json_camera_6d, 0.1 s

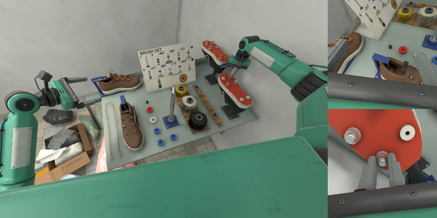R 443 -226 833, 1 54 84, -94 -28 18, 18. L -316 -85 550, 60 -32 73, 61 77 -17, 110. Base. Camera 764, 0 -55 -83
{"right": {"position": [0.443, -0.226, 0.833], "rotation": [-0.335, 0.794, -0.506, -0.942, -0.280, 0.185], "gripper": 0.018}, "left": {"position": [-0.316, -0.085, 0.550], "rotation": [0.515, -0.550, -0.657, 0.611, 0.774, -0.168], "gripper": 0.110}, "base": [0.000, 0.000, 0.000]}

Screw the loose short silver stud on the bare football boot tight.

{"right": {"position": [0.443, -0.226, 0.832], "rotation": [-0.778, 0.529, -0.338, -0.628, -0.653, 0.424], "gripper": 0.000}, "left": {"position": [-0.316, -0.085, 0.549], "rotation": [0.515, -0.549, -0.658, 0.611, 0.774, -0.167], "gripper": 0.110}, "base": [0.000, 0.000, 0.000]}
